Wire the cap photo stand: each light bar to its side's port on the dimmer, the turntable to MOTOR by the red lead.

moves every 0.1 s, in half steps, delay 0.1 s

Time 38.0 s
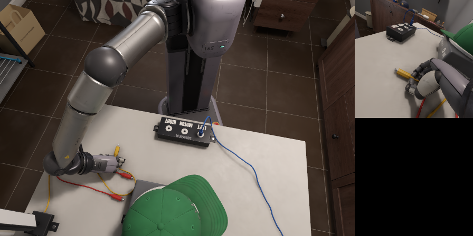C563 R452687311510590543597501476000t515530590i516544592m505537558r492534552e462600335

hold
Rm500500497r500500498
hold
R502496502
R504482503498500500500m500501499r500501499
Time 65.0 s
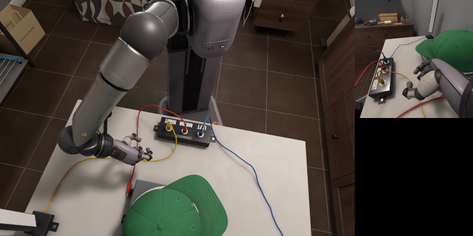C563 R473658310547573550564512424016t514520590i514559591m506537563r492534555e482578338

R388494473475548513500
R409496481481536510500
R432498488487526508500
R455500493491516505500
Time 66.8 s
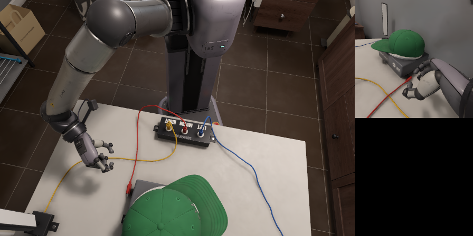C563 R457661301563577493508485401016t514520590i514559591m506537563r492534555e468575345

R514518496483576494500
R514520496488578499500
R514522498495578505500
R514524498499578512500
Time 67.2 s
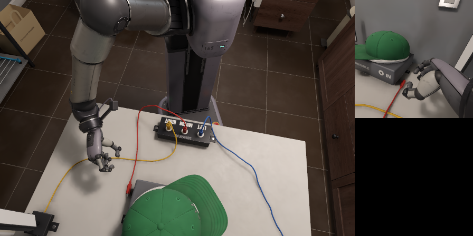C563 R459664299556573461468476409016t514520590i514559591m506537563r492534555e468572348

R514526500508576517500
R514528500514576518500
R512530501520576518500
R512530501524576515500
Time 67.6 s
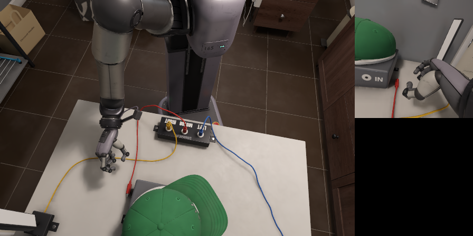C563 R460668298530578445435475428016t514520590i514559591m506537563r492534555e479570345

R512532499527576507500
R514532496526574497500
R513532494522572485500
R513530490519566478500
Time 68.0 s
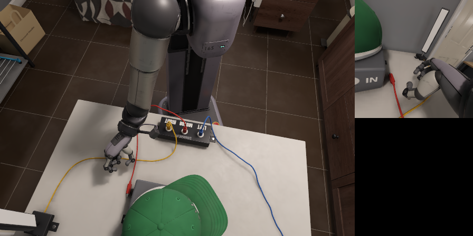C563 R461674297506586450413480456016t514520590i514559591m506537563r492534555e497572343

R513526490515558474500
R513522488511548474500
R511520489506534481500
R508520487505522487500
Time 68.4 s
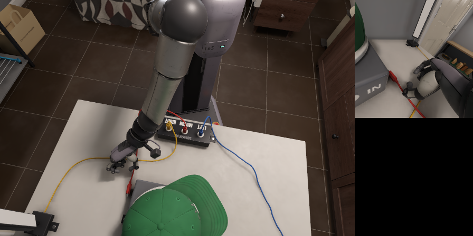C563 R462678296503590456401495484016t514520590i514559591m506537563r492534555e507575342

R507516489501512494500
R505512491
hold
hold
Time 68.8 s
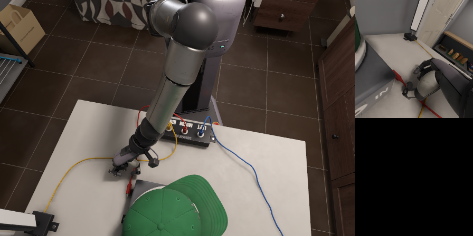C563 R463681294504590457400500491016t514520590i514559591m506537563r492534555e510578341

hold
hold
R503504494
R505512487500500498500
R506520481
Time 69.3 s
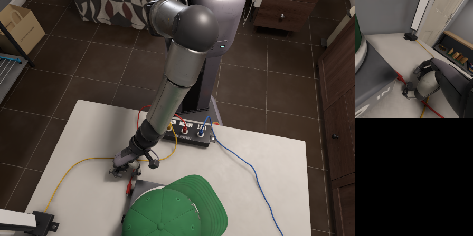C563 R464682293504590457400500491016t514520590i514559591m506537563r492534555e510579340

R508524479e506528485
R506522481e510528487
R506518485e509524489
Re505514493
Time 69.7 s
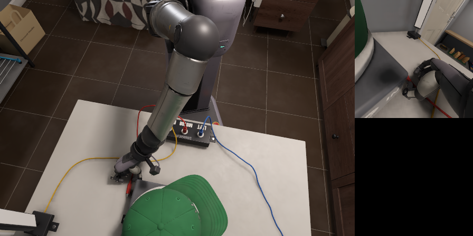C563 R464686290504590457400501491016t514520590i514559591m506537563r492534555e511583338

R502506498
R502502500
hold
hold
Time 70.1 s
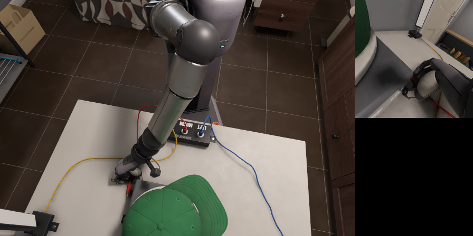C563 R464687289504590457400501491016t514520590i514559591m506537563r492534555e511584338

hold
Rt500504500i500496500
hold
Ri500496500
Rt500502500i500496500
Rt500502500i500496500
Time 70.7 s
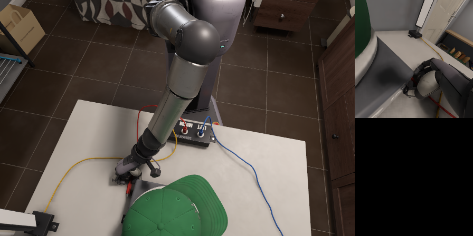C563 R465687289504590457400501491010t515524590i515555591m506537563r492534555e512584338

Rt500502500i500496500
Rt500503500i500496500
Rt500503500i501496500
Rt500503500i501496500
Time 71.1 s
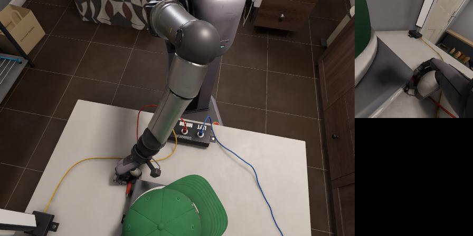C563 R465687289504590457400501491005t515526590i515550591m506537563r492534555e512584338

Rt500503500i501496500
Rt500503500i500495500
Rt500499500i500499500
Rt500501498i500498498m500500499r500500499
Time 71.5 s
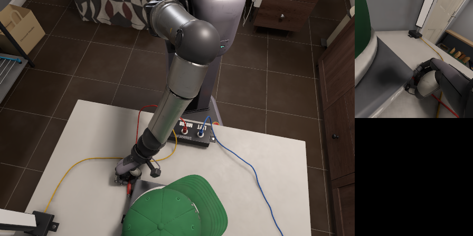C563 R465687289504590457400501491000t515529591i516546592m506537563r492534555e512584338

Rt501504497i501496497m500500497r500500498
Rt501507497i501495497r500500497
Rt500503499i500498499m500500497
Rt500504499i500497499m500500497r500500498
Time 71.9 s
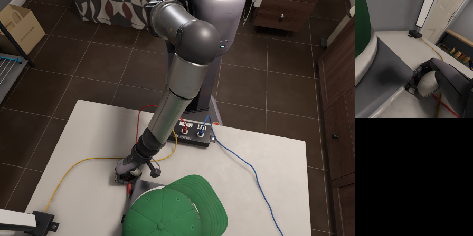C563 R465687289504590457400501491000t515530589i516545591m506537560r492534553e512584338

Rr500500498
Rm500500497r500500498
Rt501504498i501495498r500500498
Rt501505498m500500497r500500498
Rr500500498
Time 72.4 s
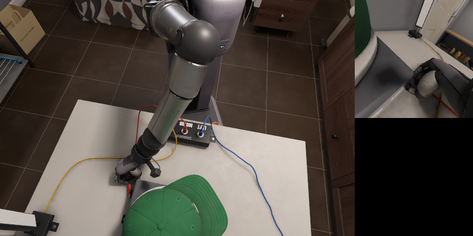C563 R465687289504590457400501491000t515530590i516545591m506537556r492534550e512584338

Rm500500498r500501498
Rt501506498i501495497m500501498e486494498
Rr500501499e471490497
R500496504i501494497r500501499e462484499
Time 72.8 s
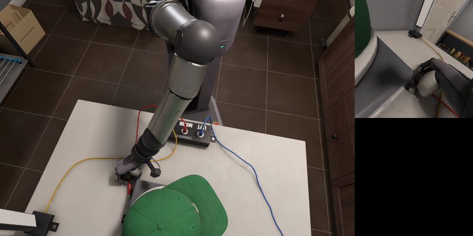C563 R465687289504590457400501491000t515530590i516545591m506538553r492535548e510583337

R499488510
R499476522t501507497r500501499
R503460542502506498500e485450528
R510448563503512494500i501493497e499440542
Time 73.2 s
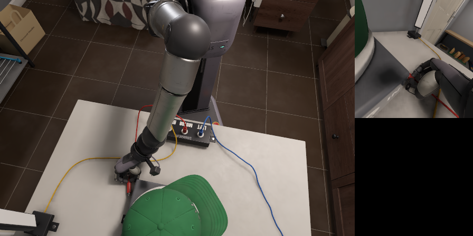C563 R464684292504590457400501492000t515530590i516545591m506538553r492536547e506579339

R528442585507522487500i501493496e531434561
R549446603508532483500t501508497e535428572
R577456606510538481500t501509496i502492495e505426574
R598468597512542478500t501510495i502491494e467434562
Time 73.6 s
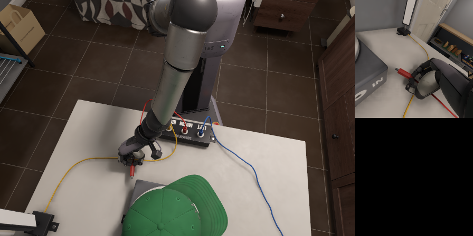C563 R470676306505591459401508506000t515530590i516544592m506538553r492536547e509568349

R607482556513542478500e444456533
R606494509516538480500
R584508464514532482500
R555520441510524487500
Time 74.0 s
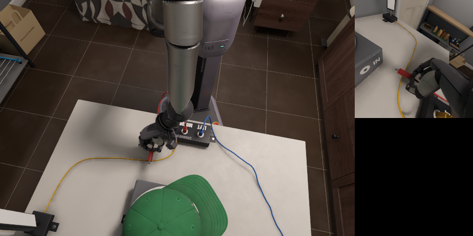C563 R486674311506593463405517528000t515531590i516544591m506538553r492536547e501563352

R527522442
R509520455
R502514469500502498500
R500508482
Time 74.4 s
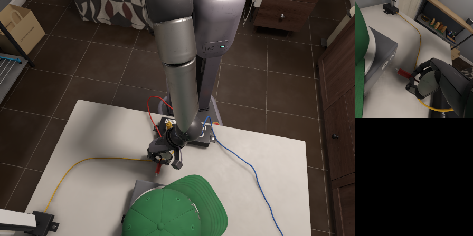C563 R489678302508594466408520534000t515531590i516544591m506538553r492536547e497568346

R501504490
hold
hold
hold
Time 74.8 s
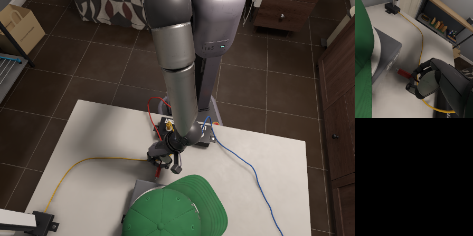C563 R489678301508593465408520534000t515531590i516544591m506538553r492536547e497569345

hold
R500500500492498501500
R500500496486496502500
R499500494484496502500
R499500492486496504500
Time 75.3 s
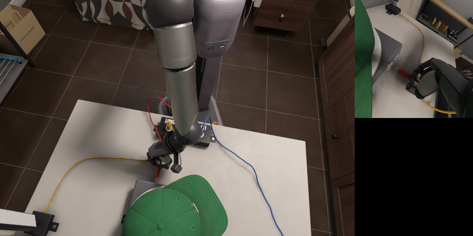C563 R489678300508592462408521532000t515531590i516544591m506538553r492536547e500569345

R499498490
R497500490
R499498490
R499498492
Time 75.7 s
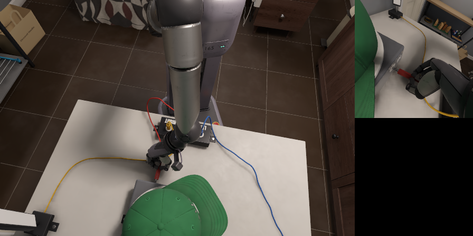C563 R488679299507590457407521530000t515531590i516544591m506538553r492536547e502569345

R501498492
R501498492
R499500492
R499498492
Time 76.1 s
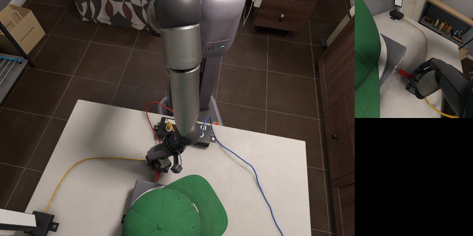C563 R488678297507590457407521530000t514531590i516544591m506538553r492536547e501570345

R499498492
hold
hold
hold
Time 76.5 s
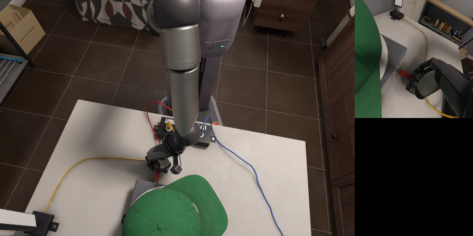C563 R488678297507590457407521530000t514531590i516544591m506538553r492536547e501570345

R501500490
R498500486
R498500480
R497498476
R497498474
R499498474
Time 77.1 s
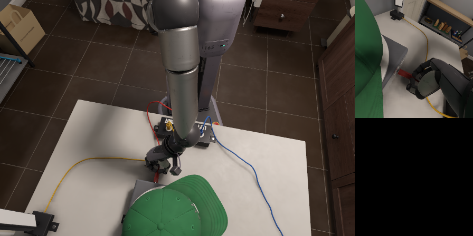C563 R487679296507590458407521530000t513531590i516545591m506538553r492536547e500571344

R499498474
hold
hold
hold
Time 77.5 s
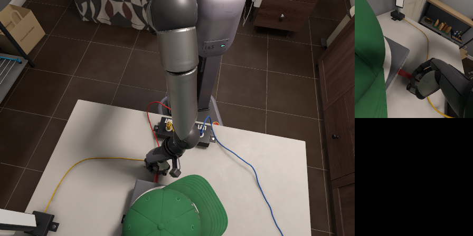C563 R487678295507590458407521530000t513531590i516545591m506538553r492536547e499571343

R501500488
R503500494e506498503
R504500500e509496505
R504498503e509494507
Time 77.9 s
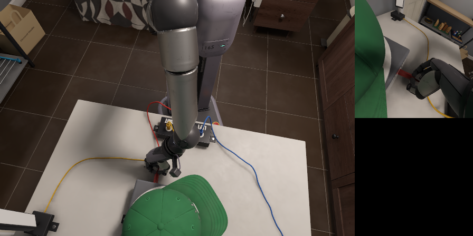C563 R487679295507590457407521530000t513531590i516545591m506538553r492536547e500571344

R505498505e507496505
R503498508e505496505
R503498508
hold
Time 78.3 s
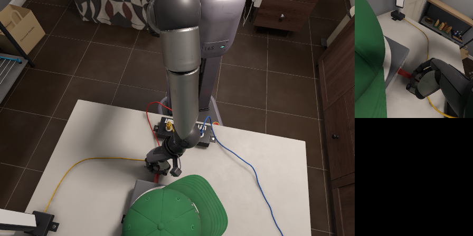C563 R488678295507590457407521530000t514531590i516545591m506538553r492536547e501570344

hold
Ri502491495
Rt501505497i501496497m500499502r500499502
Rt500496500i499506500m500497504r500499504
Rt499490501i498513500m499499508r500500506
Rt499489502i498514501m499500508r500500506
Ri499509500m500501505r500499504
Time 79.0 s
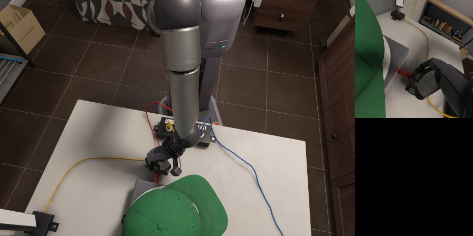C563 R488678296507590457407521530007t514525591i515553591m505536559r492535552e501570345

Rt500497500r500498503
hold
R500496502
R499482506t500500499
R495462513
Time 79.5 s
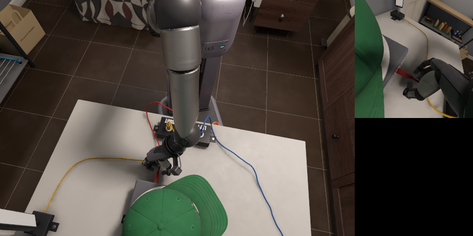C563 R488678296507590457407521530015t514520591i514559591m506536562r492533555e501570345

R489434524
R480408533
R459388525e437430580
R439378511e421436584
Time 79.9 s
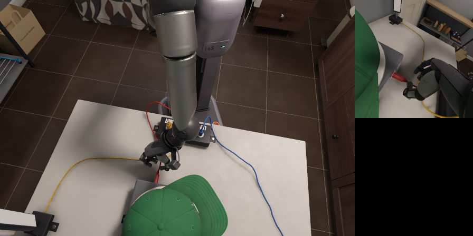C563 R486668299507590457407521530015t514520590i514559591m506536562r492533555e495561354

R423388499e419450578
R421406495e423466566
R433430498e442480551
R450452500500500500500e458486537
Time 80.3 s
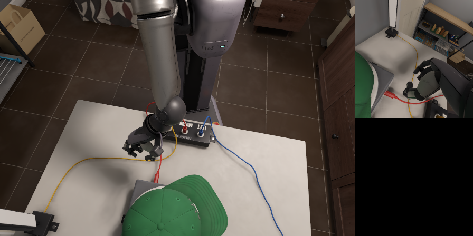C563 R474651300507590457407522530015t514520590i514559591m506536562r492533555e483554365

R468470504
R482482502
R492492503
hold
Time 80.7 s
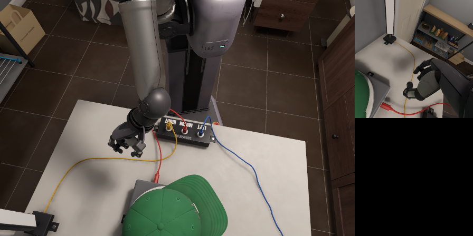C563 R469646300508590457407522530015t514520590i514559591m506536562r492533555e480553368

hold
hold
hold
hold
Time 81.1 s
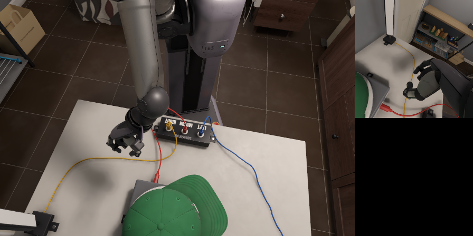C563 R468646300507590457407522530015t514520590i514559591m506536562r492533555e480553368

hold
hold
hold
hold
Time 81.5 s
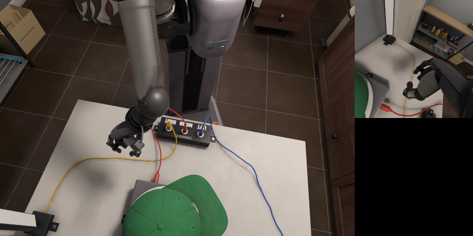C563 R468646300507590457407522530015t514520590i514559591m506536562r492533555e480553368

hold
hold
hold
hold
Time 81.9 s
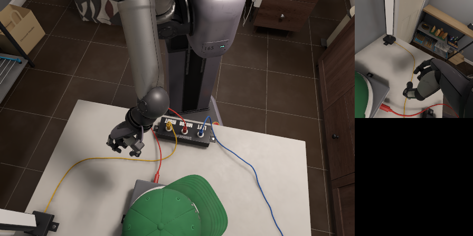C563 R468646300507590457407522530015t514520590i514559591m506536562r492533555e480553368

done
